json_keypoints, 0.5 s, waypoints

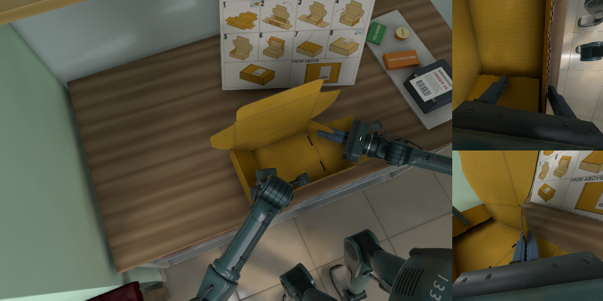R 520 -67 851, 74 64 -20, 65 -76 -2, 2. L 440 174 862, 22 -9 -97, -92 32 -24, 82. Base. Camera 297 363 1793, 30 -15 -94, -44 -90 0
{"right": {"points": [430.7, -144.0, 875.4, 512.6, -58.9, 851.2, 526.7, -75.5, 850.9]}, "left": {"points": [413.4, 185.2, 978.8, 392.8, 190.6, 850.2, 486.4, 158.1, 874.2]}, "base": [0.0, 0.0, 0.000]}

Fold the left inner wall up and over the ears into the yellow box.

{"right": {"points": [430.5, -144.9, 872.0, 512.6, -60.1, 847.9, 525.7, -75.1, 847.8]}, "left": {"points": [441.6, 226.8, 980.9, 451.9, 270.4, 856.2, 476.7, 161.8, 870.9]}}
